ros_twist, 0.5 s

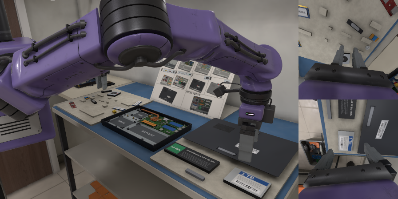R 555 -407 116, 0 0 -100, 87 50 0, 94. L 442 458 81, 1 0 -100, -48 88 0, 29. Base. Camera 94 -742 445, 44 83 -35, 87 -48 -4

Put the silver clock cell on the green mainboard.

right_twist: {linear: {x: 0.000, y: 0.000, z: 0.000}, angular: {x: 0.00, y: 0.00, z: 0.00}}
right_gripper: {position: 0.094}
left_twist: {linear: {x: -0.032, y: 0.106, z: -0.055}, angular: {x: 0.00, y: 0.00, z: 0.05}}
left_gripper: {position: 0.029}
cmd_vel: {linear: {x: 0.000, y: 0.000}, angular: {z: 0.000}}
